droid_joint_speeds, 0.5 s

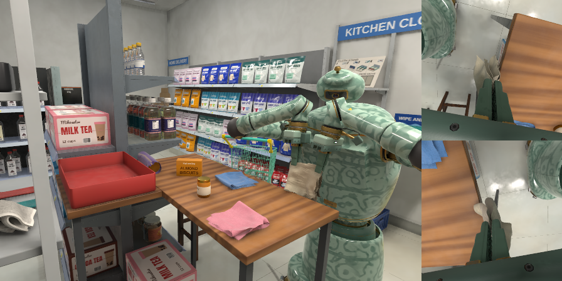R joints 114 16 -64 126 -133 139 147, 400 -30 104, 11 8 -99, -99 -1 -11, 4. L joints 119 30 -68 133 147 -122 57, 402 73 104, 11 -13 -98, 99 -1 11, 3. Torso joints 106. Base. Camera 1204 544 374, -57 -80 -20, -82 58 2

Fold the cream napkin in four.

[-0.11, 0.05, -0.11, 0.00, -0.08, -0.10, -0.02, 0.99, -0.16, 0.02, -0.07, -0.01, -0.17, 0.00, -0.07, 1.00, 0.000, 0.000, 0.000, 0.000]
